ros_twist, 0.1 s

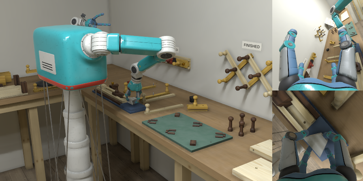R 339 -110 905, 5 37 -93, -11 -92 -37, 66, tips 0 -40 123, 28 0 125, 0 39 123, -30 0 126. L 365 221 1316, 33 -94 -7, -94 -33 1, 126, tips 0 73 123, 73 0 123, 0 -73 123, -73 0 123. Base. Camera -805 -1628 1519, 59 76 -29, 79 -62 -3

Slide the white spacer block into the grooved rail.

right_twist: {linear: {x: -0.004, y: 0.018, z: -0.030}, angular: {x: 0.16, y: 0.02, z: -0.04}}
right_gripper: {position: 0.066}
right_thumb: {thumb_x: 0.000, thumb_y: 0.000, thumb_z: 0.000}
right_index: {index_x: 0.000, index_y: 0.000, index_z: 0.000}
right_middle: {middle_x: 0.000, middle_y: 0.000, middle_z: 0.000}
right_ring: {ring_x: 0.000, ring_y: 0.000, ring_z: 0.000}
left_twist: {linear: {x: 0.000, y: 0.000, z: 0.000}, angular: {x: 0.00, y: 0.00, z: 0.00}}
left_gripper: {position: 0.126}
left_thumb: {thumb_x: 0.000, thumb_y: 0.000, thumb_z: 0.000}
left_index: {index_x: 0.000, index_y: 0.000, index_z: 0.000}
left_middle: {middle_x: 0.000, middle_y: 0.000, middle_z: 0.000}
left_ring: {ring_x: 0.000, ring_y: 0.000, ring_z: 0.000}
cmd_vel: {linear: {x: 0.000, y: 0.000}, angular: {z: 0.00}}
